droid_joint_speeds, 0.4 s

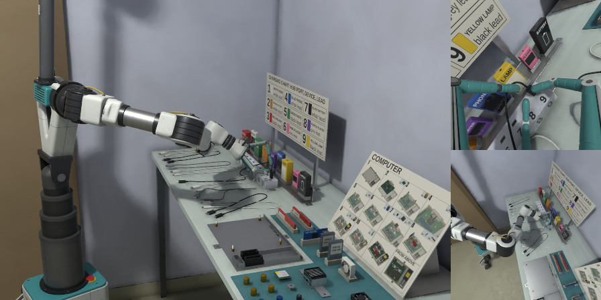R joints 84 56 -108 103 18 -80 -89, 731 -450 60, 62 -58 -54, -62 7 -78, 26, tips 0 -19 168, 15 10 167, -18 10 168. Torso joints 290. Base. Camera -619 -1906 796, 57 76 -31, 80 -60 1

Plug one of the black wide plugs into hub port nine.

[0.06, 0.03, -0.01, 0.19, 0.03, -0.15, 0.02, 0.89, 0.000, 0.003, 0.000, 0.001, -0.002, 0.000, 0.012, -0.017, -0.007, 0.001, 0.000, 0.000, 0.000]
